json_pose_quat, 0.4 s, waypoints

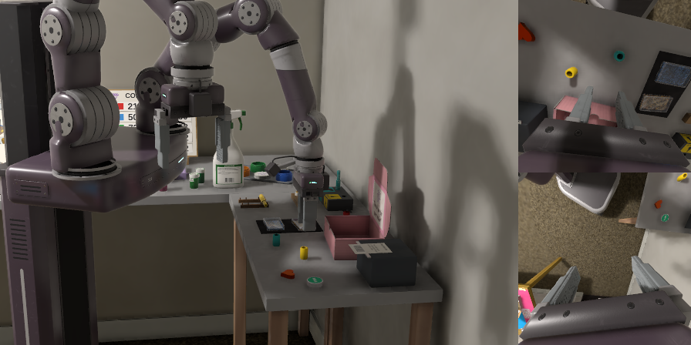R 309 -275 1006, -1 0 -100, 77 64 0, 94. L 435 127 766, 0 0 -100, -40 92 0, 42. Base. Camera 692 -1314 1288, -24 93 -27, 97 25 1
{"right": {"position": [0.309, -0.275, 1.006], "rotation": [0.003, -0.422, -0.906, 0.000], "gripper": 0.094}, "left": {"position": [0.435, 0.127, 0.766], "rotation": [0.001, -0.203, 0.979, 0.000], "gripper": 0.042}, "base": [0.000, 0.000, 0.000]}

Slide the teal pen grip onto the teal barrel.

{"left": {"position": [0.366, 0.113, 0.768], "rotation": [0.001, -0.199, 0.980, 0.000]}}
